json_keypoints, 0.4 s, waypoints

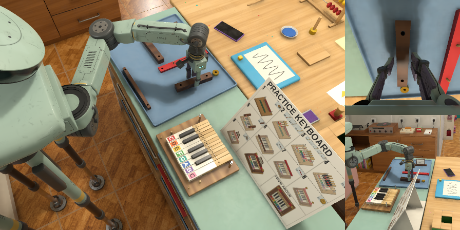R 723 84 45, 0 0 -100, 6 100 0, 42. Base. Camera 293 -545 1012, 23 45 -86, 89 -46 0
{"arm": {"points": [723.6, 83.8, 165.5, 721.7, 52.6, 45.5, 725.2, 114.9, 45.5]}, "base": [0.0, 0.0, 0.000]}

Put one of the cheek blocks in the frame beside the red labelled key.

{"arm": {"points": [723.6, 83.8, 165.6, 723.0, 73.8, 45.6, 724.1, 93.7, 45.6]}, "base": [-0.1, 0.0, 0.000]}
